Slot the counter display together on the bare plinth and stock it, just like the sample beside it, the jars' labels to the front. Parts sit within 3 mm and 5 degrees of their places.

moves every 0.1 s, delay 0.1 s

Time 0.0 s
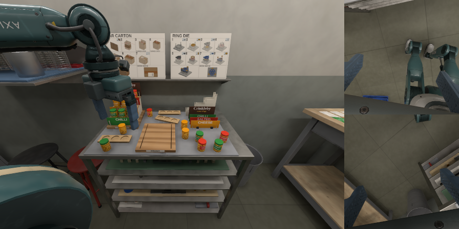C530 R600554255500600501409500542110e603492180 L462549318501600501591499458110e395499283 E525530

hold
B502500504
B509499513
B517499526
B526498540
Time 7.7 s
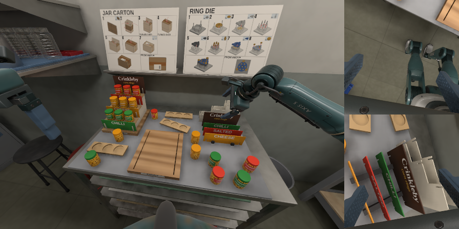C536 R561574365484580558528447580106e618556281 L424546291500600501600500504110e381497229 E498536

R527512516495535519500
R527512517498535520500
R527511518501535520500
R528511518504535519500
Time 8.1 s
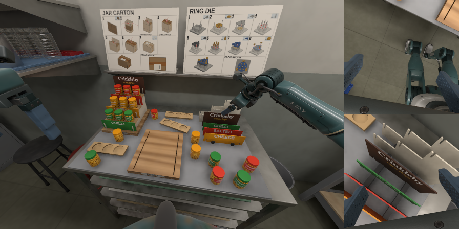C536 R573579373491581558578470555106e617559281 L424546291500600501600500504110e381497229 E498536

R529511518507535518500
R528510517509533515500
R526508516510530513500
R520507513508523510500
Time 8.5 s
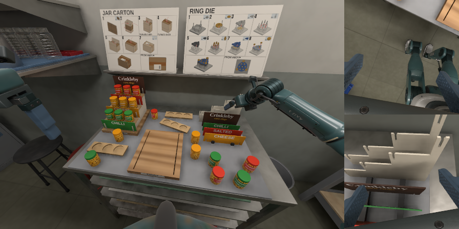C536 R586583381503573569599491506106e618563279 L424546291500600501600500504110e381497229 E498536

R514505509506516506500
R507502504503508503500
R502500501501503501500
hold
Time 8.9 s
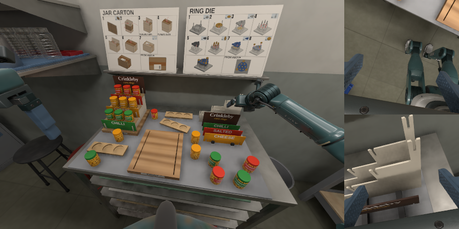C536 R591585384510568572599500485106e617566279 L424546291500600501600499504110e381497229 E498536

hold
hold
R497507509501498499500
R496514518502498499500
R498518521
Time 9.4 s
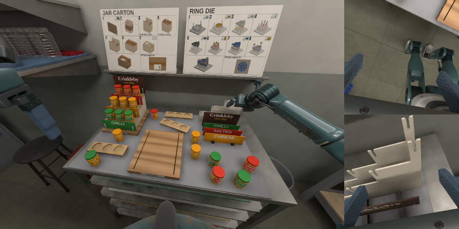C536 R590586386510568573599500486106e616566280 L424546291500600501600500504110e381497229 E498536

R501518520
R502514516
R502510511
R501505505
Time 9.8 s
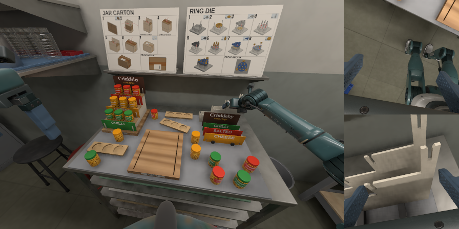C536 R590594394510567574599500487106e611569284 L424546291500600501600500504110e381497229 E498536

hold
hold
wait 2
R500500500500499500474
hold
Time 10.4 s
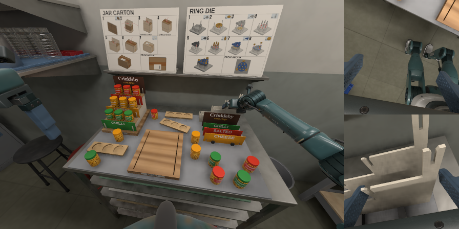C536 R590595396510567574599500487106e610570285 L424546291500600501600500504110e381497229 E498536

hold
hold
hold
hold
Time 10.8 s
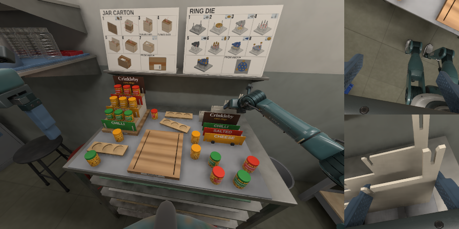C536 R590595396510567574599500487087e610570285 L424546291500600501600500504110e381497229 E498536

R500495500
R500486500500501500490
R494480501500499500500
R485480502500496499500
R470485504500492499500
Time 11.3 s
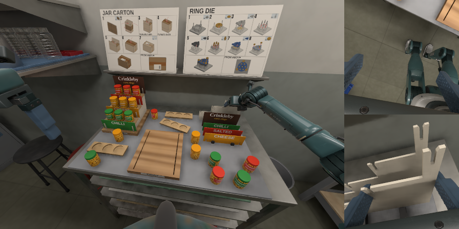C536 R590590396509567574599500488087e610568286 L424546291500600501600500504110e381497229 E498536

R454491506501488500500
R443495506501485501500
R440497504501483501500
R439499500501482501500
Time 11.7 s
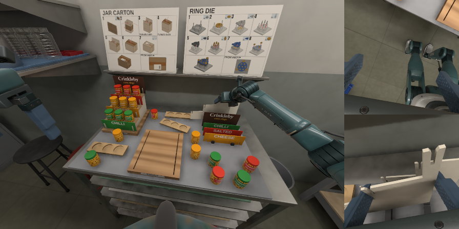C536 R571585398497566575600499505087e605568291 L424546291500600501600500504110e381497229 E498536

R439500495501481501500
R441499489501480500500
R443500484500480500500
R444500480500480501500
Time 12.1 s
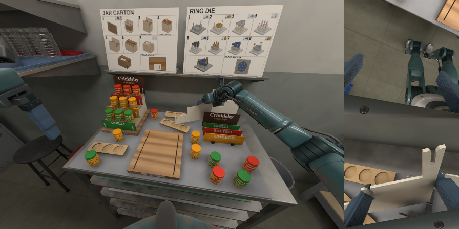C536 R544585395475565572594499533087e598569295 L424546291500600501600500504110e381497229 E498536

R444500478500479501500e489501506
R444500477500479501500e488499507
R445499477500479501500e484501508
R446500477500479501500
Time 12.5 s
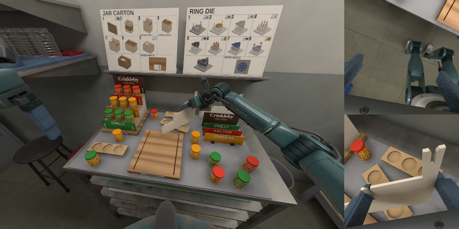C536 R519585386454565561579500561087e593570298 L424546291500600501600500504110e381497229 E498536

R446500476500479501500
R446500476500479501500
R446500476500479501500
R447500475500479501500
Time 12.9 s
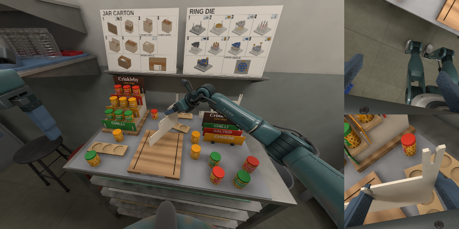C536 R495585375436564543556500583087e583571302 L424546291500600501600500504110e381497229 E498536

R448500475500479501500
R452502477500480502500
R458504480500483502500
R469507485500488501500
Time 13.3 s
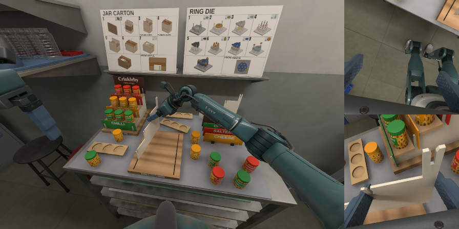C536 R472585364425563521527500596087e569571306 L424546291500600501600500504110e381497229 E498536

R481509491500493500500
R491508496500496500500
R497504499
hold
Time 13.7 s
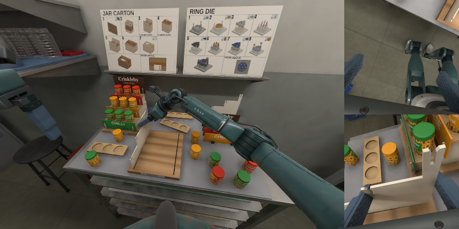C536 R462589359423562510514500599087e561572306 L424546291500600501600500504110e381497229 E498536

R501500500
hold
hold
hold
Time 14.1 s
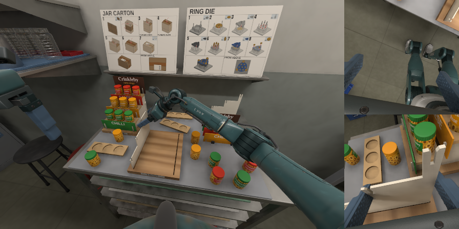C536 R462589359423562510514500599087e561572306 L424546291500600501600500504110e381497229 E498536

hold
R501501500
R501502500
R500502500
R500502500
R500503500
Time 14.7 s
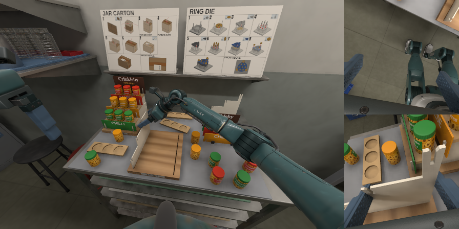C536 R463590359423562510514500599087e562573306 L424546291500600501600500504110e381497229 E498536

R500503501
R500504502
R500500500
hold
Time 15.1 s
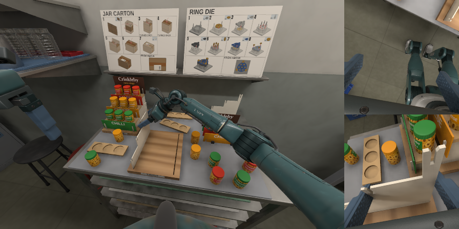C536 R463590360422562510513500599087e561573306 L424546291500600501600500504110e381497229 E498536

hold
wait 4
R499501500
R498501500
R498501501
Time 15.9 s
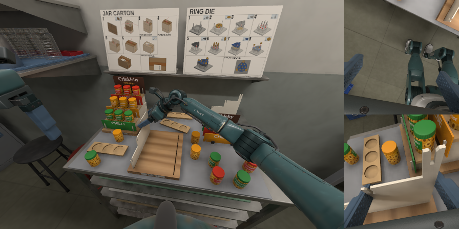C536 R463590359423562511514500599087e562573306 L424546291500600501600500504110e381497229 E498536

R498501501
R498500500
R497500500
hold
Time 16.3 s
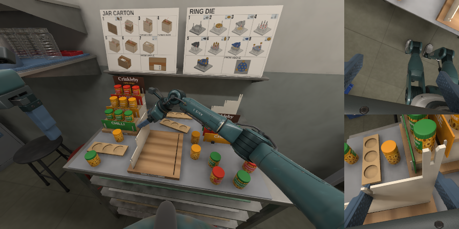C536 R462590359423563510513500599087e561572306 L424546291500600501600500504110e381497229 E498536

R498501500
hold
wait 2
R500501501500501502500
R501501502500501503500
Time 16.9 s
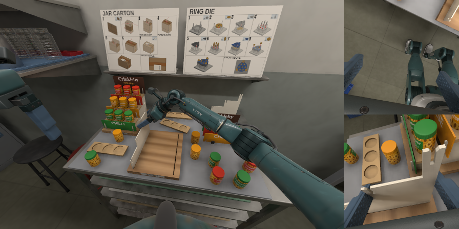C536 R462590359423563510513500599087e560572306 L424546291500600501600500504110e381497229 E498536

R501502502
R500503501501501502500
R499504500502501501500
R498505500502501499500
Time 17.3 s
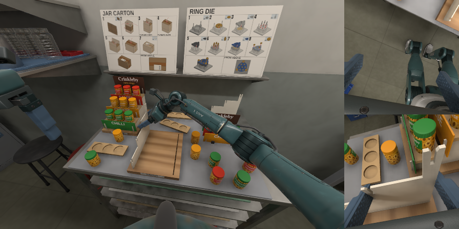C536 R462591360422561510513500599087e561574306 L424546291500600501600500504110e381497229 E498536

R497505499501500498500
R497505499501500498500
R498504499501500498500
hold
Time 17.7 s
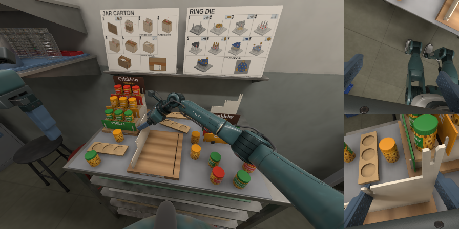C536 R461593359424564511513498599087e561574306 L424546291500600501600500504110e381497229 E498536

hold
R499501500500500500517
hold
hold
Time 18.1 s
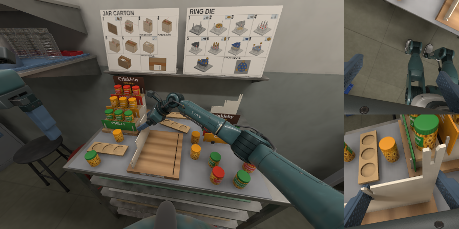C536 R461594359424564511513498599097e560573306 L424546291500600501600500504110e381497229 E498536

hold
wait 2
R502499500
R510491498
R521482497500501501500
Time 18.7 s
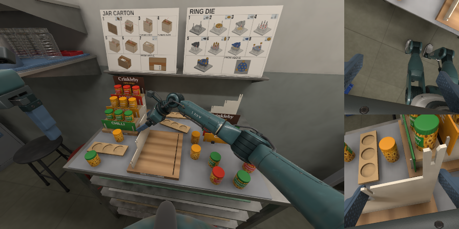C536 R461594359424564511513498599104e560574306 L424546291500600501600500504110e381497229 E498536

R532481501500505501500
R540486506500509501500
R547492511500514500500
R552496515499518499500
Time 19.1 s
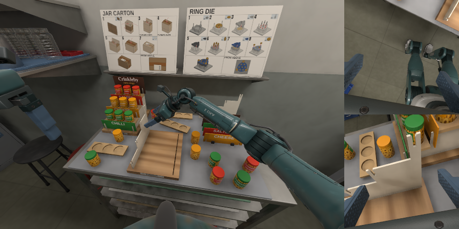C536 R474587360424563517521498598104e573573305 L424546291500600501600499504110e381497229 E498536

R554498517499520500500
R554500518500520500500
R554501518500520499500
R555501517499521499500
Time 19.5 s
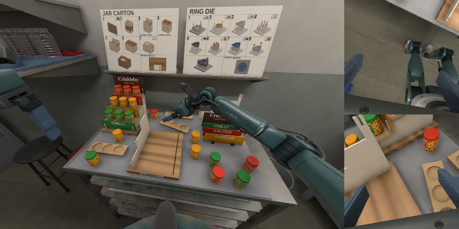C536 R498585367432563538548499588104e590572299 L424546291501600501600499504110e381497229 E498536

R554500517499521500500
R555500518499521500500
R555500517499521500500
R555501516499521499500
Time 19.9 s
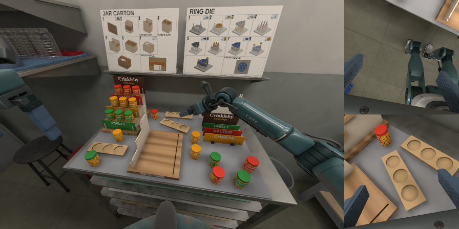C536 R522585375448564557574500568104e602571292 L424546291501600501600499504110e381497229 E498536

R555500516499520499500
R556500516500520500500
R557500516500521500500
R556500516499521500500
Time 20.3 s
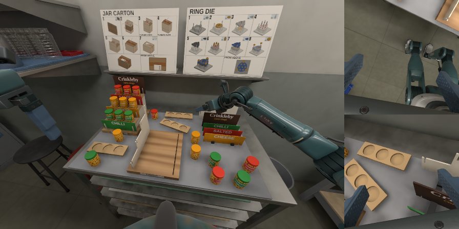C536 R547586382468565569591501541104e609570286 L424546291500600501600499504110e381497229 E498536

R556500516499521500500
R556500515499521499500
R553500513499520499500
R547500512500518500500
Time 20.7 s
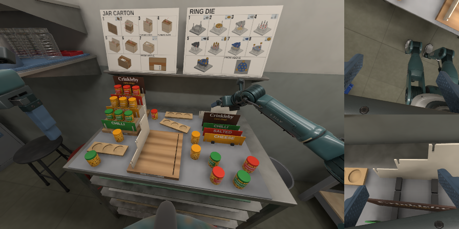C536 R572586390491566575599501510104e612568284 L424546291500600501600500504110e381497229 E498536

R537500509500514500500
R526499506500510500500
R514499504500505500500
hold
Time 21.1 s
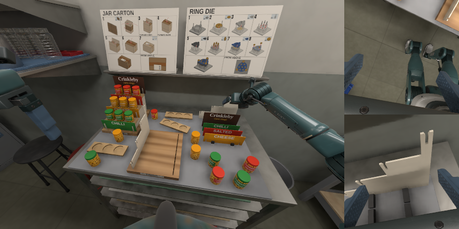C536 R589586394508566575599502488104e612567285 L424546291500600501600500504110e381497229 E498536

R500500500
hold
hold
R502508510500500499503
R503517520499500499500
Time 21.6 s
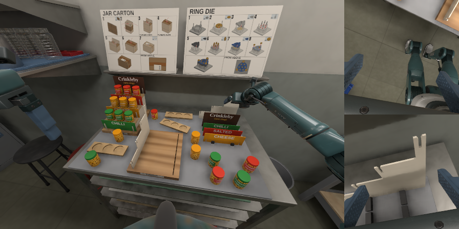C536 R590586394509566575599502487104e612567285 L424546291500600501600500504110e381497229 E498536

R502520523
R503518521
R503514515
R501509510
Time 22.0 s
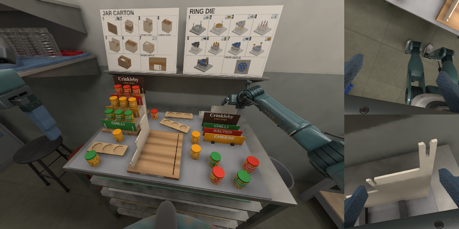C536 R591593404509567574599501487107e605568291 L424546291500600501600500504110e381497229 E498536

R500505505
R500501502
R501500500
hold
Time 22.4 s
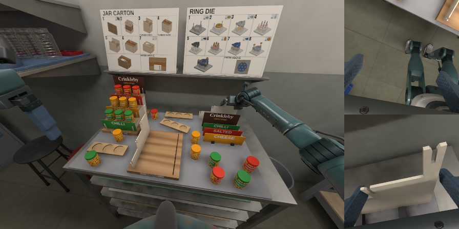C536 R592596406509567574599500487107e603568292 L424546291500600501600500504110e381497229 E498536

R500500500500500500473
hold
hold
hold
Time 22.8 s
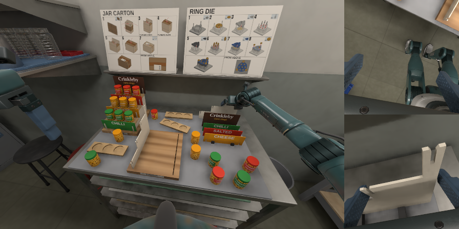C536 R592596407509567574599500487097e603568292 L424546291500600501600500504110e381497229 E498536

hold
hold
R500499500
R500492500500500500490
R498484500
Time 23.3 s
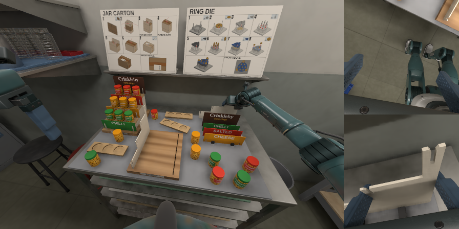C536 R592596407509567574599500487087e602568293 L424546291500600501600500504110e381497229 E498536

R490481499500496500500
R479483497500491500500
R463488495500485500500
R449493494501480501500
